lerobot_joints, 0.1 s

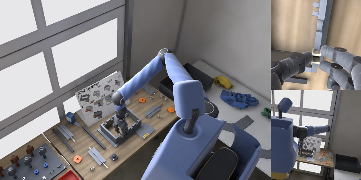R joints 85 38 -111 121 -70 -17 -8, 579 -156 103, 1 1 -100, -100 3 -1, 12, tips 0 -17 176, 15 18 177, -15 17 178. Torso joints 905. Base. Camera -164 689 1736, 42 -55 -72, -76 -64 5
{"j1.pos": 85.1, "j2.pos": 38.2, "j3.pos": -111.3, "j4.pos": 120.7, "j5.pos": -70.3, "j6.pos": -16.5, "j7.pos": -7.9, "grip.pos": 8, "thumb_x.pos": 0.0, "thumb_y.pos": -16.9, "thumb_z.pos": 176.4, "index_x.pos": 15.2, "index_y.pos": 17.8, "index_z.pos": 177.5, "middle_x.pos": -15.2, "middle_y.pos": 16.7, "middle_z.pos": 177.9, "t1.pos": 904.5, "forward.pos": 0.0, "left.pos": 0.0, "turn_left.pos": 0.0}

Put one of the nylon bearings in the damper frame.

{"j1.pos": 84.1, "j2.pos": 38.1, "j3.pos": -111.6, "j4.pos": 119.8, "j5.pos": -69.5, "j6.pos": -17.4, "j7.pos": -8.8, "grip.pos": 0, "thumb_x.pos": 0.0, "thumb_y.pos": -6.0, "thumb_z.pos": 172.1, "index_x.pos": 15.2, "index_y.pos": 10.4, "index_z.pos": 175.1, "middle_x.pos": -15.2, "middle_y.pos": 7.5, "middle_z.pos": 174.6, "t1.pos": 904.5, "forward.pos": 0.0, "left.pos": 0.0, "turn_left.pos": 0.0}
